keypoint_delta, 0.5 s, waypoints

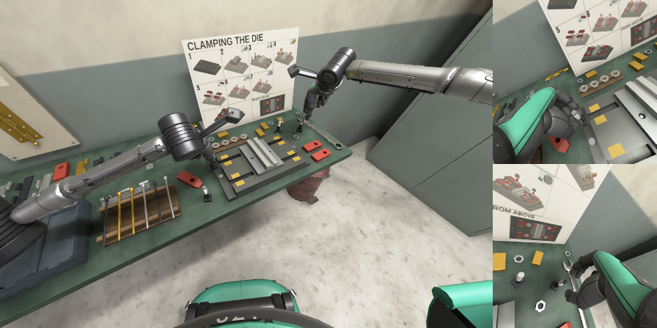R 233 342 541, 0 100 0, 24 0 97, 30, tips 15 24 124, 23 69 125, 7 69 125, -10 40 66, -22 39 60. L -100 367 326, 22 97 10, 49 -2 -87, 0, tips 15 -37 124, 24 -57 126, 6 -44 123, -10 -43 56, -22 -41 51. Base. Camera 427, 1 76 65, 100 -1 0

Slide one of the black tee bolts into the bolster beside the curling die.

R500500500501500504499500496t500500500i500499500m500500500r500500500l500500500 L513503507499499500499499500t501490496i498509497m500502499r500500500l500500500 B500500500
